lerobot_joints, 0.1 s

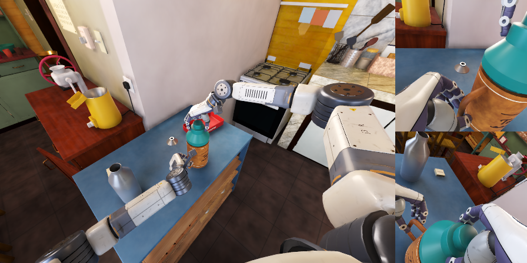R joints 91 50 -101 84 111 -47 -33, 620 -221 1003, 0 0 -100, 54 84 0, 56, tips 16 11 124, 24 82 125, 6 83 125, -10 42 56, -22 41 51. L joints 40 5 -75 85 -11 -64 127, 563 -151 864, 33 -63 -71, -88 -47 0, 18, tips 15 -30 124, 21 -63 125, 4 -63 125, -12 -64 122, -28 -66 109. Torso joints 752. Base. Head -21 43. Camera 126 -30 1470, 69 -26 -68, -36 -93 0
{"right_j1.pos": 91.2, "right_j2.pos": 50.1, "right_j3.pos": -101.3, "right_j4.pos": 83.7, "right_j5.pos": 111.3, "right_j6.pos": -47.1, "right_j7.pos": -33.3, "right_grip.pos": 58, "right_thumb_x.pos": 16.0, "right_thumb_y.pos": 11.5, "right_thumb_z.pos": 124.3, "right_index_x.pos": 24.3, "right_index_y.pos": 82.0, "right_index_z.pos": 125.2, "right_middle_x.pos": 6.4, "right_middle_y.pos": 82.8, "right_middle_z.pos": 124.8, "right_ring_x.pos": -10.2, "right_ring_y.pos": 41.9, "right_ring_z.pos": 56.1, "right_little_x.pos": -21.6, "right_little_y.pos": 41.0, "right_little_z.pos": 51.2, "left_j1.pos": 40.0, "left_j2.pos": 4.6, "left_j3.pos": -75.3, "left_j4.pos": 84.7, "left_j5.pos": -10.7, "left_j6.pos": -64.5, "left_j7.pos": 127.4, "left_grip.pos": 19, "left_thumb_x.pos": 15.0, "left_thumb_y.pos": -30.1, "left_thumb_z.pos": 124.5, "left_index_x.pos": 20.9, "left_index_y.pos": -63.1, "left_index_z.pos": 125.0, "left_middle_x.pos": 4.1, "left_middle_y.pos": -63.2, "left_middle_z.pos": 124.9, "left_ring_x.pos": -12.4, "left_ring_y.pos": -64.3, "left_ring_z.pos": 121.8, "left_little_x.pos": -27.6, "left_little_y.pos": -66.1, "left_little_z.pos": 109.3, "t1.pos": 752.5, "forward.pos": 0.0, "left.pos": 0.0, "turn_left.pos": 0.0, "pan.pos": -21.1, "tilt.pos": 42.8}

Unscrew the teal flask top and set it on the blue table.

{"right_j1.pos": 86.0, "right_j2.pos": 44.1, "right_j3.pos": -94.1, "right_j4.pos": 69.7, "right_j5.pos": 123.4, "right_j6.pos": -64.5, "right_j7.pos": -66.7, "right_grip.pos": 43, "right_thumb_x.pos": 17.0, "right_thumb_y.pos": 41.2, "right_thumb_z.pos": 118.4, "right_index_x.pos": 22.7, "right_index_y.pos": 65.6, "right_index_z.pos": 123.3, "right_middle_x.pos": 6.3, "right_middle_y.pos": 68.2, "right_middle_z.pos": 122.1, "right_ring_x.pos": -10.2, "right_ring_y.pos": 43.3, "right_ring_z.pos": 55.6, "right_little_x.pos": -21.0, "right_little_y.pos": 40.7, "right_little_z.pos": 51.1, "left_j1.pos": 40.0, "left_j2.pos": 4.5, "left_j3.pos": -75.3, "left_j4.pos": 84.3, "left_j5.pos": -10.6, "left_j6.pos": -64.2, "left_j7.pos": 127.4, "left_grip.pos": 18, "left_thumb_x.pos": 15.1, "left_thumb_y.pos": -30.0, "left_thumb_z.pos": 124.4, "left_index_x.pos": 20.9, "left_index_y.pos": -63.2, "left_index_z.pos": 125.0, "left_middle_x.pos": 4.1, "left_middle_y.pos": -62.8, "left_middle_z.pos": 124.9, "left_ring_x.pos": -12.5, "left_ring_y.pos": -64.2, "left_ring_z.pos": 121.9, "left_little_x.pos": -27.6, "left_little_y.pos": -66.7, "left_little_z.pos": 109.3, "t1.pos": 752.8, "forward.pos": 0.0, "left.pos": 0.0, "turn_left.pos": 0.0, "pan.pos": -21.0, "tilt.pos": 42.8}
